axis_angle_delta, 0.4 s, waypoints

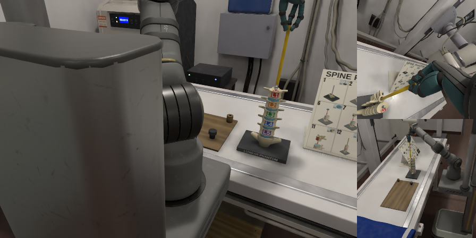R 545 -129 424, 4 -7 -100, 71 -70 7, 0, tips 13 30 104, 20 41 105, 4 45 105. Base. Camera -280 -195 515, 78 41 -47, 47 -88 1

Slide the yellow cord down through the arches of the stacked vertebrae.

position: 0.0 0.0 -4.9; rotation: 0.99 0.08 -0.08 0.7; gripper: 0.0; thumb: -0.1 0.5 -0.1; index: -0.1 -0.2 -0.1; middle: 0.0 -0.6 -0.3
base: 0.0 0.0 0.0
